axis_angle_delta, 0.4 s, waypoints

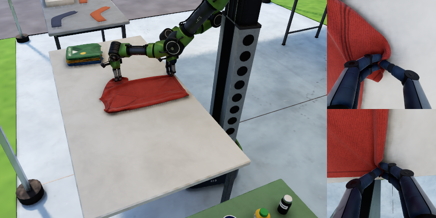R 239 -99 17, 0 0 -100, 19 -98 0, 0, tips 0 -8 145, 12 5 147, -12 4 147. L 576 -116 15, 0 1 -100, 20 -98 -1, 0, tips 0 5 140, 12 -8 143, -12 -7 144. Base. Camera 583 1340 912, -16 -77 -62, -98 20 0

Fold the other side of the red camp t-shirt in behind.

right position: 0.0 -0.1 -0.1; rotation: -0.91 0.41 0.03 0.5; thumb: 0.0 3.1 -2.0; index: 0.0 -2.6 -1.5; middle: 0.0 -2.5 -1.5
left position: -0.1 0.2 0.1; rotation: 0.34 0.92 0.18 0.3; thumb: 0.0 -1.8 -1.0; index: 0.0 1.7 -0.8; middle: 0.0 1.5 -0.8
base: 0.0 0.0 0.0
